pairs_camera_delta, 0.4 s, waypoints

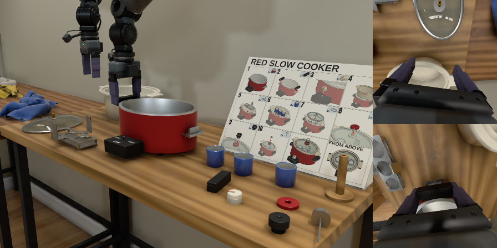R -198 -83 1229, 0 97 26, 68 -19 71, 79. L -361 -195 1420, -1 96 27, -53 -23 82, 94. Base. Camera 369, 0 -96 -26

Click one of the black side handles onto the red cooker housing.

R: position x=+2 y=+24 z=+4 rotation rx=+0.0 ry=+0.5 rz=+0.0 grip=-13 | L: position x=+0 y=+0 z=+0 | base forward=+0 left=+0 turn_left=+0.0
